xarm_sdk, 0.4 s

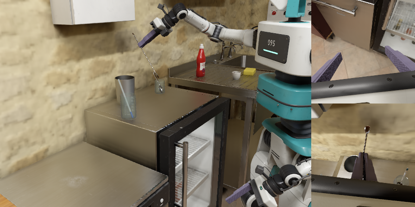R 588 -476 1179, 71 -32 -63, -60 -74 -30, 3. L 314 157 615, 68 -20 -71, -21 -97 8, 128. Camera 714 974 1364, -13 -94 -33, -99 14 -1
right.set_servo_cartesian([588.2, -475.7, 1179.5, -154.6, -46.1, -57.9])
right.set_gripper_position(20)
left.set_servo_cartesian([314.2, 157.4, 615.2, 173.8, -44.7, -7.9])
left.set_gripper_position(850)

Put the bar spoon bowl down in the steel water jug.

right.set_servo_cartesian([642.9, -502.2, 1221.9, -121.7, -62.8, -89.9])
right.set_gripper_position(0)
left.set_servo_cartesian([314.1, 157.6, 615.3, 173.9, -44.7, -8.0])
